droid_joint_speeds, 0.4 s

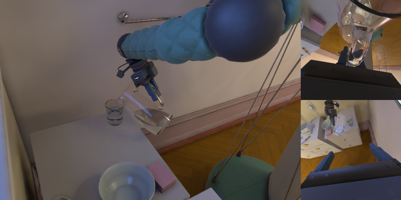R joints 22 47 -54 137 -137 55 17, 503 -17 376, 30 69 -66, 83 -52 -18, 110. L joints 49 61 -82 99 -92 91 41, 547 416 193, -56 -4 -83, 7 -100 0, 21. Torso joints 945. Camera 284 1101 684, 31 -76 -57, -90 -43 8

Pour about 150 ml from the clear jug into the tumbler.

[0.00, 0.00, 0.00, 0.00, 0.00, 0.00, 0.00, 0.00, -0.01, 0.02, 0.01, 0.02, -0.02, -0.04, -0.01, 1.00, 0.000]
